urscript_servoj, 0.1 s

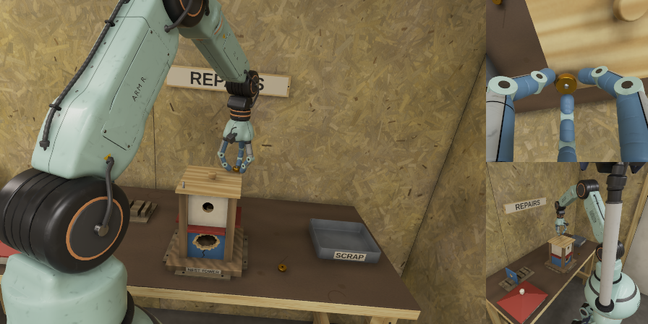R joints 24 25 92 3 56 -73, 470 -211 270, 0 -1 -100, 67 74 -1, 32, tips 0 -24 147, 21 11 146, -21 12 147. Torso joints 280. Base. Camera -339 -224 610, 93 -1 -37, 3 -100 9
servoj([0.4149, 0.4345, 1.6070, 0.0500, 0.9779, -1.2695])
rq_move(198)
set_thumb([0.000, -0.024, 0.147])
set_index([0.021, 0.011, 0.146])
set_middle([-0.021, 0.012, 0.147])
set_torso([0.280])
set_base([0.000, 0.000, 0.0000])

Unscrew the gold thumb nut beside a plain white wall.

servoj([0.4176, 0.4336, 1.6087, 0.0580, 0.9761, -0.8230])
rq_move(197)
set_index([0.021, 0.012, 0.146])
set_middle([-0.021, 0.012, 0.146])
